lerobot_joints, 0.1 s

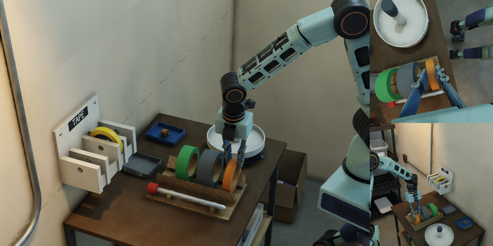R joints -48 15 -12 118 -8 50 116, 365 200 124, 5 -16 -99, -96 -27 -1, 23. Torso joints 303. Base. Camera -394 1351 1176, 53 -64 -56, -77 -63 -1
{"j1.pos": -47.8, "j2.pos": 15.3, "j3.pos": -11.7, "j4.pos": 118.5, "j5.pos": -8.1, "j6.pos": 49.9, "j7.pos": 116.4, "grip.pos": 17, "t1.pos": 302.8, "forward.pos": 0.0, "left.pos": 0.0, "turn_left.pos": 0.0}

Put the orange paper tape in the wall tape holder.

{"j1.pos": -48.0, "j2.pos": 14.3, "j3.pos": -11.7, "j4.pos": 118.1, "j5.pos": -8.2, "j6.pos": 51.3, "j7.pos": 116.4, "grip.pos": 0, "t1.pos": 302.9, "forward.pos": -0.1, "left.pos": 0.2, "turn_left.pos": 0.0}
